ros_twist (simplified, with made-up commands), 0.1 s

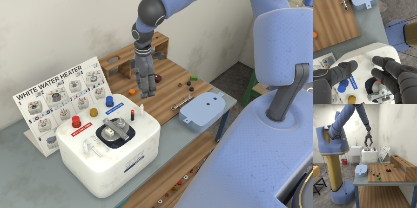R 579 -77 314, -4 -2 -100, -94 33 3, 31, tips 0 -27 177, 15 26 178, -15 26 178. Base. Camera -84 528 1113, 50 -52 -70, -67 -74 7

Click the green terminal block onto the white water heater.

twist: {linear: {x: 0.065, y: -0.222, z: 0.019}, angular: {x: 0.01, y: -0.03, z: -0.17}}
gripper: {position: 0.031}
thumb: {thumb_x: 0.000, thumb_y: 0.000, thumb_z: 0.000}
index: {index_x: 0.000, index_y: 0.000, index_z: 0.000}
middle: {middle_x: 0.000, middle_y: 0.000, middle_z: 0.000}
cmd_vel: {linear: {x: 0.000, y: 0.000}, angular: {z: 0.00}}
